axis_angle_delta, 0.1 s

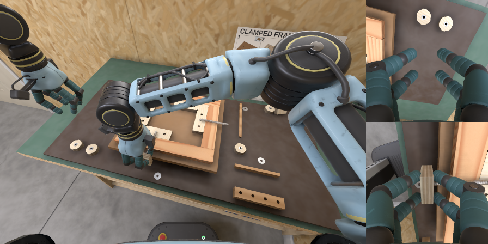R 329 124 102, 0 1 -100, 97 -26 0, 12, tips 19 -14 130, 19 14 130, -19 15 130, -19 -14 130. L 448 346 198, 0 0 -100, 0 100 0, 27, tips 19 21 131, 19 -21 131, -19 -21 131, -19 21 131. Base. Head 0 52. Camera 129 2 528, 61 0 -79, 0 -100 0

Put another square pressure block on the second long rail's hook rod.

right position: 0.6 -0.2 0.0; rotation: -0.12 0.12 0.99 0.5; gripper: 0.0; thumb: 0.0 1.0 -0.4; index: 0.0 -1.7 -0.8; middle: 0.0 -1.8 -0.8; ring: 0.0 1.8 -0.8
left position: 0.0 0.0 0.0; gripper: 2.7; thumb: 0.0 0.0 0.0; index: 0.0 0.0 0.0; middle: 0.0 0.0 0.0; ring: 0.0 0.0 0.0
base: 0.0 0.0 0.0
head: 0.1 0.0
